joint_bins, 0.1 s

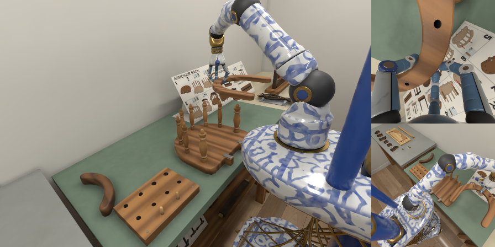R joints 11 43 -31 71 22 71 -46, 554 -270 230, 1 -1 -100, 100 7 1, 33, tips 0 -40 147, 12 13 142, -11 13 142. Torso joints 570. Base. Camera -28 627 537, 61 -64 -47, -75 -65 -9

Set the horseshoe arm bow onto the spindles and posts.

118 121 127 139 125 125 136 33 128 128 128 128 128 128 128 128 128 128 128 128 128
